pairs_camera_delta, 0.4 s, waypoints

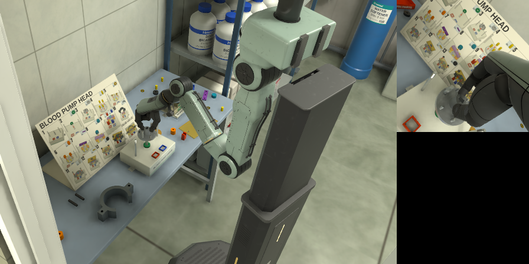R -213 -18 1599, -11 73 68, -97 -23 9, 7, tips 19 37 148, 21 74 150, 8 54 76, -13 52 68. Base. Camera 1257, 10 -73 -68

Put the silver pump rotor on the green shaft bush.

position x=-2 y=+6 z=+5 rotation rx=-0.1 ry=+0.2 rz=+0.2 grip=-7 thumb thumb_x=+2 thumb_y=+15 thumb_z=-4 index index_x=+3 index_y=-16 index_z=-5 middle middle_x=+0 middle_y=+0 middle_z=+0 ring ring_x=+0 ring_y=+0 ring_z=+0 | base forward=+0 left=+0 turn_left=+0.0
